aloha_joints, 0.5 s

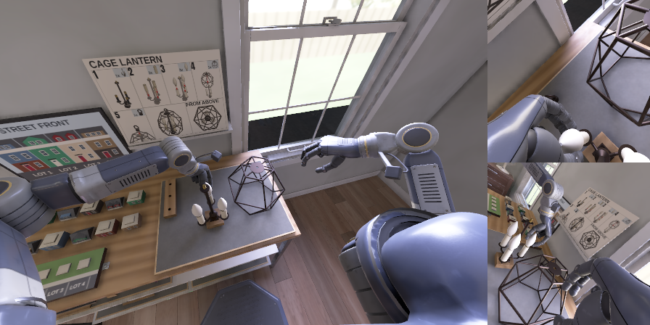R joints 97 57 -60 105 107 -87 -47, 383 -333 313, 22 27 -94, 60 72 35, 36, tips 15 21 124, 23 72 125, 6 72 125, -10 40 66, -21 39 59. L joints 22 85 -97 86 76 -67 55, 488 16 174, -37 -3 -93, -90 25 35, 27, tips 15 -25 124, 24 -67 125, 6 -67 125, -10 -40 60, -21 -40 54. Torso joints 648. Base. Camera 109 -23 708, 65 -19 -74, -28 -96 0
[0.392, 1.475, -1.695, 1.495, 1.322, -1.169, 0.954, 0.29, 0.015, -0.025, 0.124, 0.024, -0.067, 0.125, 0.006, -0.067, 0.125, -0.010, -0.040, 0.060, -0.021, -0.040, 0.054, 1.691, 0.996, -1.044, 1.831, 1.872, -1.520, -0.823, 0.37, 0.015, 0.021, 0.124, 0.023, 0.072, 0.125, 0.006, 0.072, 0.125, -0.010, 0.040, 0.066, -0.021, 0.039, 0.059, 0.648, 0.000, 0.000, 0.000]

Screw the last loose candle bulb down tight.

[0.291, 1.419, -1.586, 1.228, 1.657, -1.279, -0.358, 0.14, 0.015, -0.046, 0.118, 0.022, -0.055, 0.122, 0.006, -0.056, 0.121, -0.010, -0.041, 0.057, -0.021, -0.042, 0.051, 1.689, 1.000, -1.040, 1.832, 1.876, -1.521, -0.819, 0.37, 0.016, 0.021, 0.124, 0.023, 0.072, 0.125, 0.006, 0.072, 0.125, -0.010, 0.040, 0.066, -0.022, 0.040, 0.059, 0.646, 0.000, 0.000, 0.000]
